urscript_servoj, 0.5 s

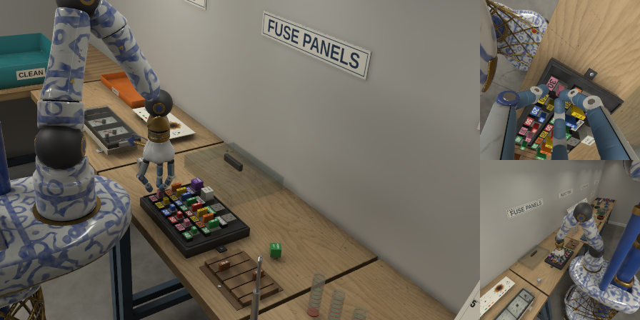R joints -59 23 -51 141 39 29 -25, 339 60 82, 0 0 -100, 100 0 0, 14, tips 0 -29 146, 7 4 147, -8 4 147. Torso joints 541. Base. Camera -242 -1103 874, 52 71 -48, 82 -56 7
servoj([-1.0212, 0.4016, -0.8884, 2.4679, 0.6768, 0.5101, -0.4359])
rq_move(229)
set_thumb([0.000, -0.029, 0.146])
set_index([0.007, 0.004, 0.147])
set_middle([-0.008, 0.004, 0.147])
set_torso([0.541])
set_base([0.000, 0.000, 0.0000])

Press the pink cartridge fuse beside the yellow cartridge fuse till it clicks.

servoj([-0.9356, 0.4446, -0.7908, 2.4780, 0.7670, 0.4590, -0.5159])
rq_move(227)
set_index([0.007, 0.005, 0.147])
set_middle([-0.007, 0.006, 0.148])
